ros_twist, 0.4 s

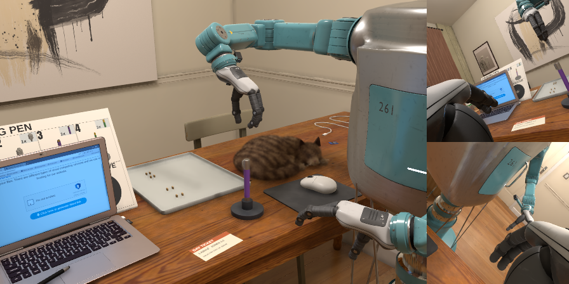R 324 -317 259, 0 0 -100, -21 98 0, 39, tips 15 20 125, 24 74 125, 6 74 125. L 342 27 113, 12 -66 -74, -61 54 -58, 96, tips 15 12 123, 21 -106 124, 4 -106 125. Base. Camera 823 566 535, -40 -86 -31, -90 43 -4

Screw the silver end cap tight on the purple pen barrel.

finished: true
